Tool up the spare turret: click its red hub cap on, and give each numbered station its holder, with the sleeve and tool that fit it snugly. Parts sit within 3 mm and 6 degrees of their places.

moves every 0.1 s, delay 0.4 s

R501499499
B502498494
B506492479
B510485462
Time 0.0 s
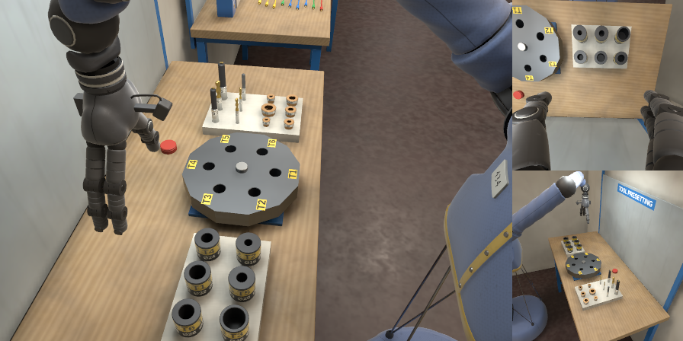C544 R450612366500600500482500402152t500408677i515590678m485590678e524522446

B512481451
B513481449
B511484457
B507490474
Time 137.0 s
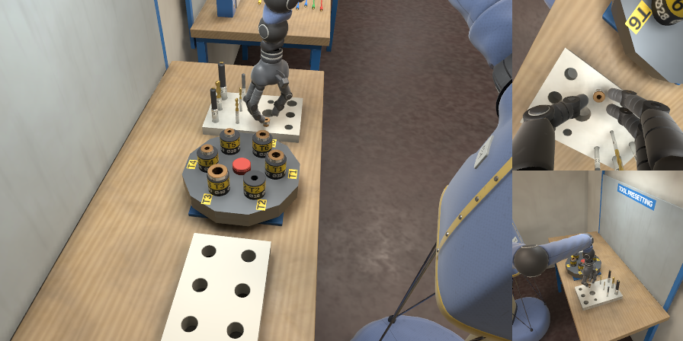C544 R510677500496600498409496458031t500473676i515526678m485527678e601557553

R501506499t500504500i500497500m500495499
R500504499i500496500m500494499
R500502499t500505500m500495500
Rt500504500i500496500m500496500
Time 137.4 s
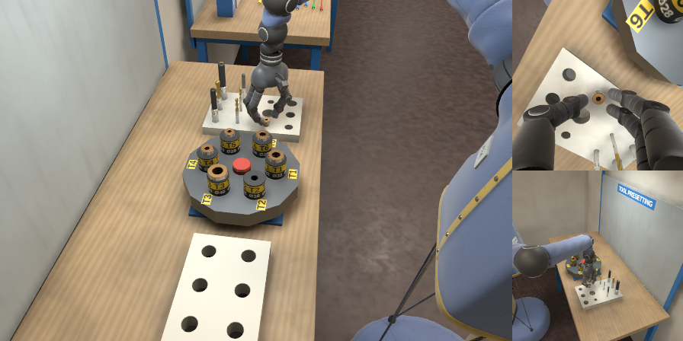C544 R509680500496600498409496458031t500473676i515526678m485527678e600559553

Rt500504500i500496500m500496500
Rt500504500i500496500m500495500
Rt500504500i500496500m500496500
Rt500499500i500496500m500495500
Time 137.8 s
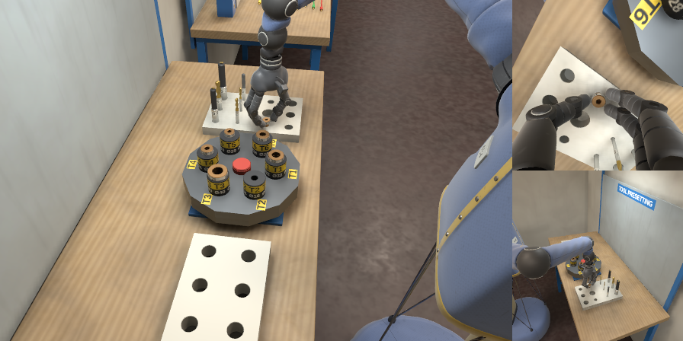C544 R509682500496600498409496458022t500477676i515522678m485521678e600560553

Rt500501500i500501500m500499500
Rt500506498i500498499m500497499
Rt500511496i500495498m500495498
Rt500512495i500492497m500492496
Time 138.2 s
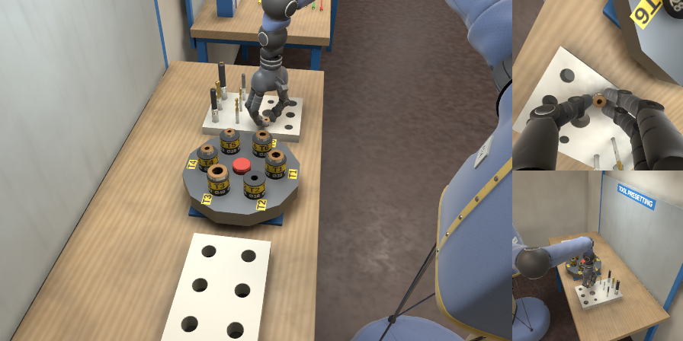C544 R509682500496600498409496458015t500481677i515518678m485518678e600560553

hold
Ri500491497m500491497
hold
R501497498
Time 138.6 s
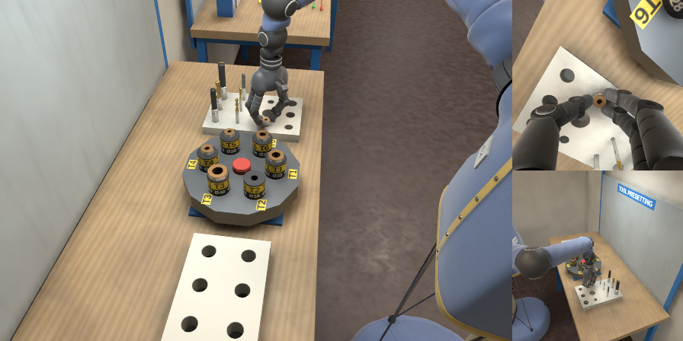C544 R509682500496600498409496458013t500482676i515518678m485517678e600560553

R501488498t500510496
R501477498
R500465497e507484497
R500457493e507479495
